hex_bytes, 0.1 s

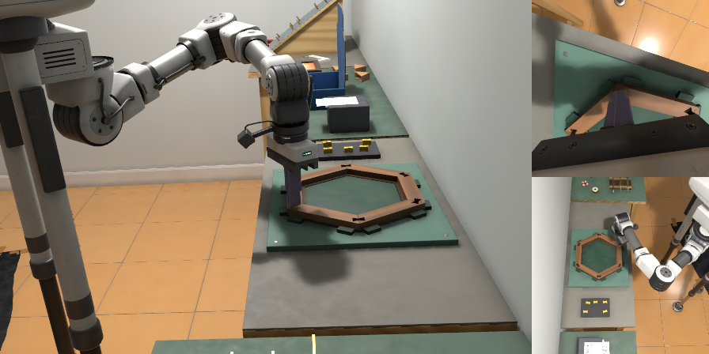R 22 458 1013, 0 100 0, -46 0 89, 0. Camera 1327, -3 38 93, 100 7 0

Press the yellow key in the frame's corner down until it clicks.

80080082C800800800FFF
